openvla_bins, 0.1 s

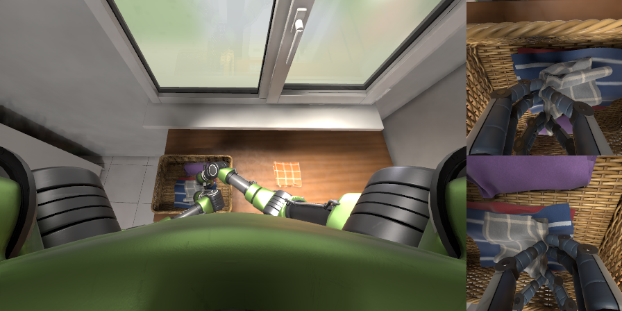R -158 165 998, -9 43 90, 99 -8 14, 0, tips 0 -5 145, 12 11 145, -12 8 147. L -155 236 971, -3 24 97, -99 -14 0, 0, tips 0 4 144, 12 -9 144, -12 -6 147. Base. Head 0 69. Camera 1071, 0 -36 -93

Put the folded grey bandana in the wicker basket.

132 129 131 128 127 129 0 128 128 128 128 128 128 128 128 128 133 129 131 127 126 129 0 128 128 128 128 128 128 128 128 128 128 128 128 128 128
